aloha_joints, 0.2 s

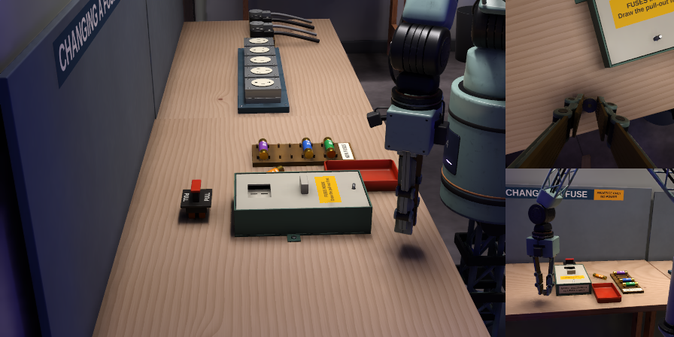R joints -59 37 112 0 31 -97, 395 600 67, 0 -1 -100, -41 -91 1, 25. Torso joints 227. Camera 703 1812 756, -1 -90 -43, -100 2 -2
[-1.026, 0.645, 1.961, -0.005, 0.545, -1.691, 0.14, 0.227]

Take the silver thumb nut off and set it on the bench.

[-1.026, 0.674, 1.975, -0.006, 0.493, -1.628, 0.00, 0.227]
